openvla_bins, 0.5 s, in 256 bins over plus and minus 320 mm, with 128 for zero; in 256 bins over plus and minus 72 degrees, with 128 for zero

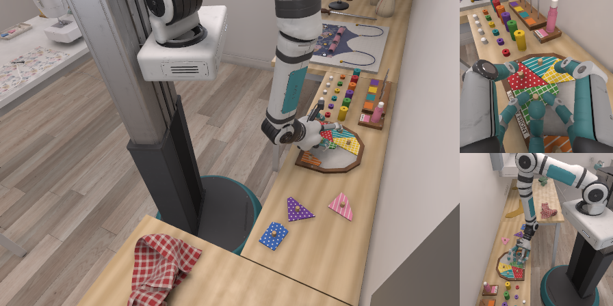R 305 -56 939, 70 4 71, -2 100 -4, 51, tips 0 -59 146, 57 -18 147, 12 16 147, 13 -17 93, -19 -7 147. Base. Camera 714, -8 -68 -73

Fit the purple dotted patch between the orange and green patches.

113 149 105 130 150 155 83 128 128 128 128 128 128 128 128 128 128 128 128 128 128 128 128 128 128
